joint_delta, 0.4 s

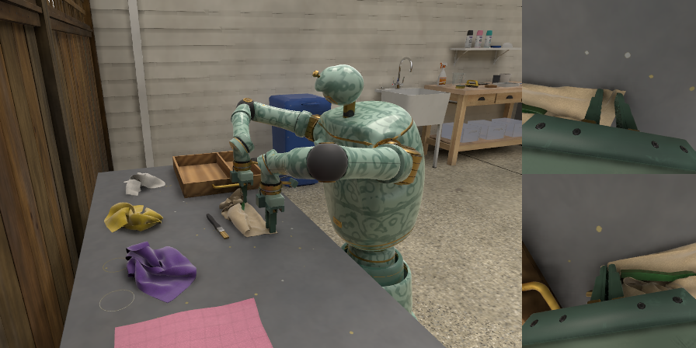R joints 124 42 -114 120 121 -87 100, 467 -170 14, -1 0 -100, 0 100 0, 2. L joints 122 24 -110 117 121 -86 114, 448 69 14, 0 0 -100, 1 100 0, 21. Torso joints 165. Base. Camera 821 1053 563, -31 -89 -33, -94 33 0

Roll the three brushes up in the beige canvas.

R497500500498498502499501 L498493499497497502504492 B500500500
